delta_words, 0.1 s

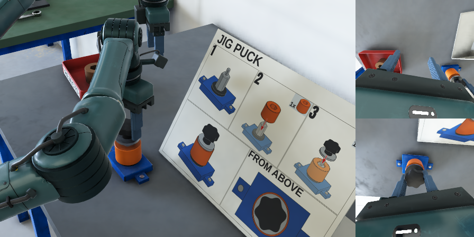R -95 572 750, 0 100 0, 79 0 -62, 41. L -46 520 1001, 0 100 0, 25 0 -97, 74. Base. Camera 1520, 1 59 81, 100 -2 0

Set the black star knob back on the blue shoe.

R right 1 down 9 tipaway 0 close 10 L right 0 B500500500
